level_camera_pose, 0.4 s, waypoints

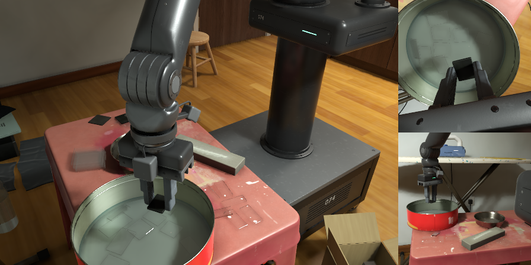R -69 424 445, 0 100 -1, 93 0 -37, 29. Camera 1044, 0 54 84, 100 0 0
R483606361500600499593500463029

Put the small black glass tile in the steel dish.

R473605397499600499600501499024
